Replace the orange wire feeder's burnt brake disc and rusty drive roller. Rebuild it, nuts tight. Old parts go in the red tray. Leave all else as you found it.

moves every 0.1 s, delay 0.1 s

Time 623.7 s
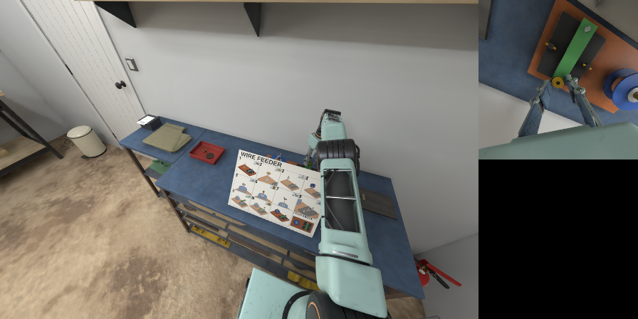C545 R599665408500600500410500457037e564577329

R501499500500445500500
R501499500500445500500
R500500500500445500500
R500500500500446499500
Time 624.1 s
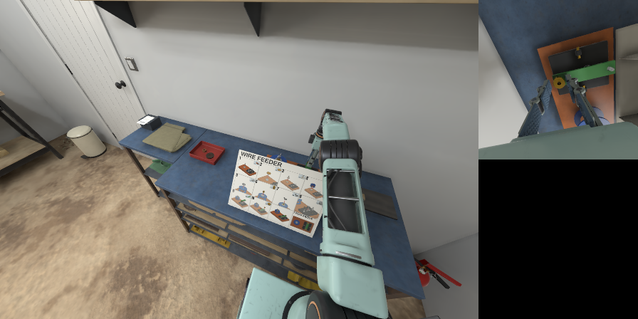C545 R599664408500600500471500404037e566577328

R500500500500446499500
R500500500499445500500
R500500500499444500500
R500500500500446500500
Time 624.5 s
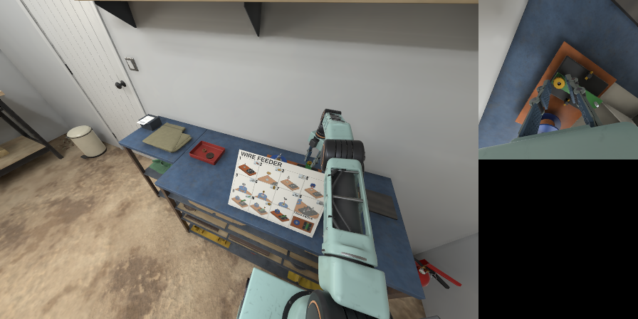C545 R599664408500600500552500414037e568577328

R500500500500446500500
R501500500500445500500
R500500500500445500500
R500500499500445500500
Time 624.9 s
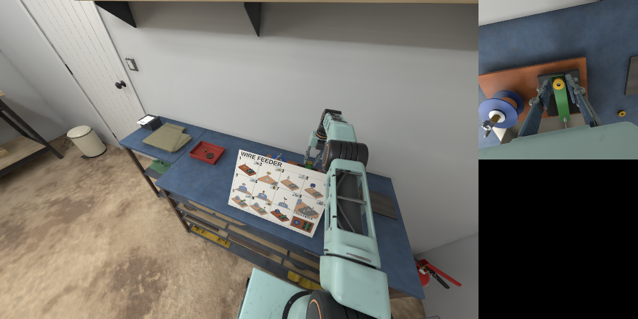C545 R599665408500600500600500491037e570577327

R500500500500446499500
R500500500500445499500
R500500500500444500500
R500500500500444500500
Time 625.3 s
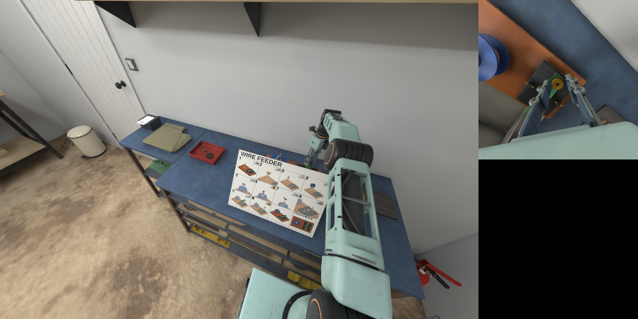C545 R599664408500600500573500568037e571576326

R500501500500445500500
R500500500500445499500
R501500500500445499500
R500499500500446500500
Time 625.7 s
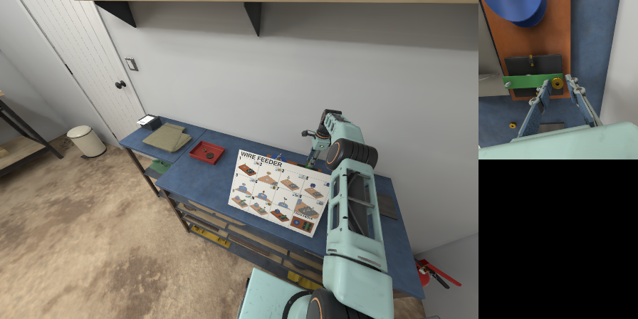C545 R599664408500600500498500600037e573576326

R500500500499446500500
R500501500500448500500
R500501500500459500500
R500499500500473500500
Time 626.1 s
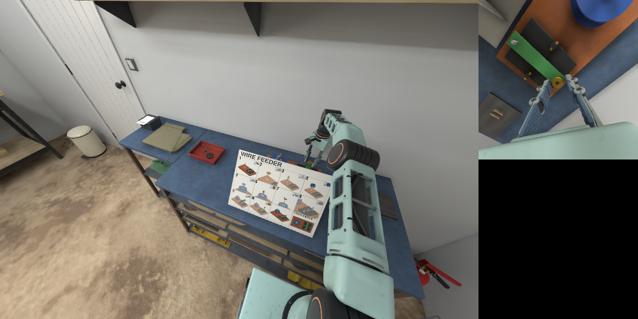C545 R599665408500600500433500575037e574577325

R500499500500486500500
R500500500
hold
hold
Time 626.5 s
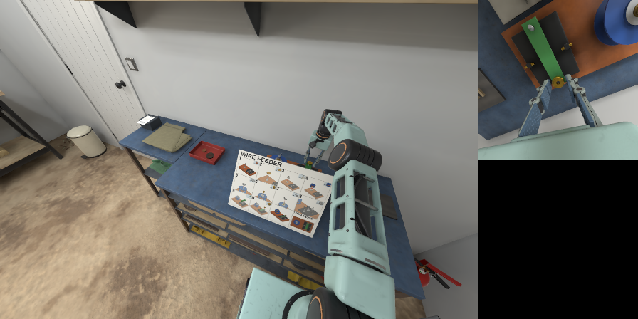C545 R599664408500600500417500555037e575577325

R500500500500501500463
hold
hold
hold
hold
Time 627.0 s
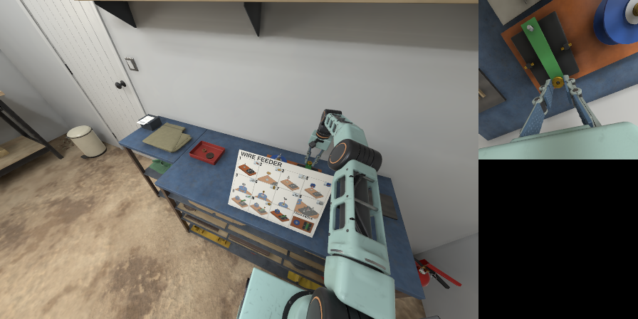C545 R599664408500600500417500556026e575577325

hold
R500500500500504500500
R500500500500513500500
R500500500500527500500
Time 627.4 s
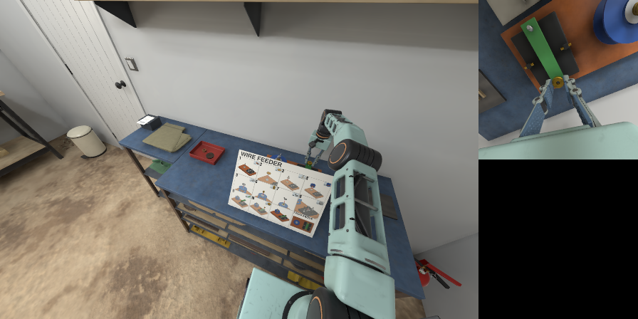C545 R599664408500600500420500560026e574577325

R500500500500542500500
R500500500500552500500
R499500501500555500500
R499500501500555500500
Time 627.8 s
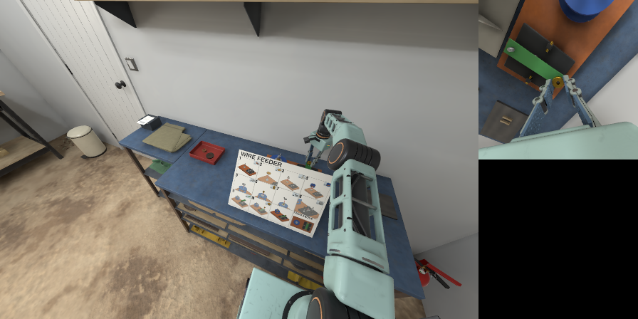C545 R599664408500600500463500593026e574577326

R499500501501555500500
R499500502501555500500
R499500502500554500500
R499500503501555500500
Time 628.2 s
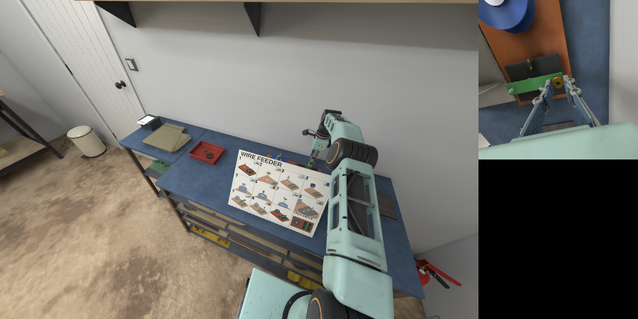C545 R599665407500600499545500590026e572576326

R499500503501555500500
R499500503501555500500
R500500503501554500500
R500500504501556500500
